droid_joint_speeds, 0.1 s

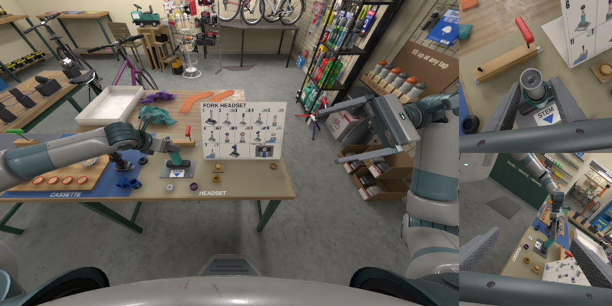R joints 25 45 14 115 130 -97 116, 432 -273 390, -9 96 -27, 89 19 40, 128. L joints 63 62 -76 126 -132 63 49, 607 268 149, 55 -21 -81, -34 -94 0, 54. Torso joints 805. Base. Head 0 50. Camera 132 0 676, 64 0 -77, 0 -100 0

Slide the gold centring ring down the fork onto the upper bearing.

[0.00, 0.00, 0.01, 0.01, 0.00, 0.00, 0.01, 0.00, -0.14, 0.28, 0.02, 0.36, -0.10, -0.03, 0.09, 0.58, 0.000, 0.000, 0.000, 0.00, 0.00, 0.00]
